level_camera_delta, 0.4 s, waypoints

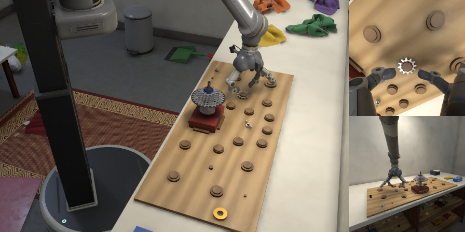R 273 872 1230, -1 100 0, 86 1 51, 48, tips 0 -37 158, 30 125 157, 0 35 160, -30 124 157. Base. Camera 924, 0 64 77, 100 1 0

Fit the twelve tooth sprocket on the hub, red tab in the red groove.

R501530499500499499501t500500500i500500500m500500500r500500500 B500500500
